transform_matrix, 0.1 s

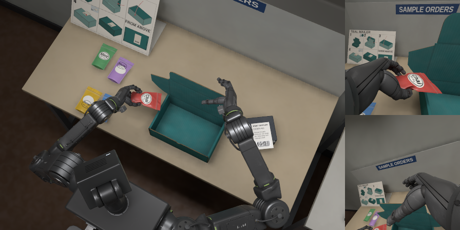R 540 -61 476, 5 86 -51, 100 -9 -4, 81, tips 13 -10 103, 18 89 104, 3 90 105, -11 90 102, -24 88 86. L 481 229 193, 37 -57 -74, -87 -49 -6, 39, tips 13 -14 104, 20 -66 105, 5 -65 105, -8 -34 55, -18 -33 49. Base. Camera -37 -278 1927, 28 19 -94, 50 -87 -3
right matrix: 0.077 0.996 0.054 0.540 0.510 -0.086 0.856 -0.061 0.857 -0.038 -0.515 0.476; gripper: 0.081; thumb: 0.013 -0.010 0.103; index: 0.018 0.089 0.104; middle: 0.003 0.090 0.105; ring: -0.011 0.090 0.102; little: -0.024 0.088 0.086
left matrix: 0.322 -0.872 0.369 0.481 -0.665 -0.486 -0.568 0.229 0.674 -0.063 -0.736 0.193; gripper: 0.039; thumb: 0.013 -0.014 0.104; index: 0.020 -0.066 0.105; middle: 0.005 -0.065 0.105; ring: -0.008 -0.034 0.055; little: -0.018 -0.033 0.049
base: 0.000 0.000 0.000

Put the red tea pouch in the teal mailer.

right matrix: 0.076 0.996 0.054 0.541 0.510 -0.085 0.856 -0.061 0.857 -0.038 -0.514 0.476
left matrix: 0.189 -0.950 0.248 0.494 -0.731 -0.305 -0.611 0.157 0.656 -0.066 -0.752 0.188; gripper: 0.037; thumb: 0.013 -0.016 0.104; ring: -0.008 -0.034 0.054
